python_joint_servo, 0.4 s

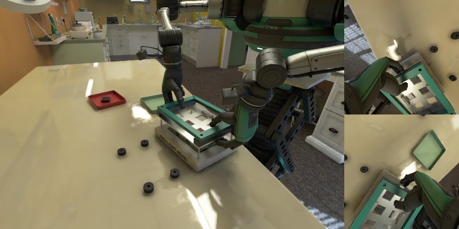R joints 94 45 -106 107 -88 73 -25, 428 -90 95, -1 66 -75, -10 -75 -65, 44, tips 15 17 125, 24 76 125, 7 76 125, -10 40 66, -22 39 60. L joints 91 52 -106 108 -82 60 -37, 428 85 94, -2 -83 -56, 8 -56 83, 27, tips 15 -28 124, 24 -69 125, 6 -70 125, -10 -43 56, -22 -42 51. Torso joints 304. Base. Camera 780 372 380, -51 -72 -47, -82 58 1
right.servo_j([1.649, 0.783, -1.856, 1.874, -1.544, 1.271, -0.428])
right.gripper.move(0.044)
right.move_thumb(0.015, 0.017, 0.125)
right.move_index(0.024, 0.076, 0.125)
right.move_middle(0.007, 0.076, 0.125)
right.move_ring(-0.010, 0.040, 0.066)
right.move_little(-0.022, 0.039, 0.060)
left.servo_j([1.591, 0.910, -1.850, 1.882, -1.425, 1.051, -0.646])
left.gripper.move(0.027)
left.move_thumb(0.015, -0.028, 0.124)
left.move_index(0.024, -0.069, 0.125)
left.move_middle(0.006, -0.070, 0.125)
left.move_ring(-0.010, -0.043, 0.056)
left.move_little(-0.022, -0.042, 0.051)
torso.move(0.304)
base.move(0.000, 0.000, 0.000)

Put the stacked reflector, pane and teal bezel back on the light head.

right.servo_j([1.646, 0.784, -1.864, 1.886, -1.574, 1.257, -0.410])
right.gripper.move(0.040)
right.move_thumb(0.015, 0.018, 0.124)
right.move_index(0.023, 0.072, 0.125)
right.move_middle(0.006, 0.075, 0.125)
right.move_ring(-0.010, 0.040, 0.065)
right.move_little(-0.021, 0.039, 0.060)
left.servo_j([1.587, 0.909, -1.859, 1.890, -1.452, 1.039, -0.631])
left.gripper.move(0.012)
left.move_thumb(0.017, -0.043, 0.120)
left.move_index(0.022, -0.060, 0.123)
left.move_middle(0.005, -0.060, 0.121)
left.move_ring(-0.011, -0.043, 0.056)
left.move_little(-0.021, -0.041, 0.051)
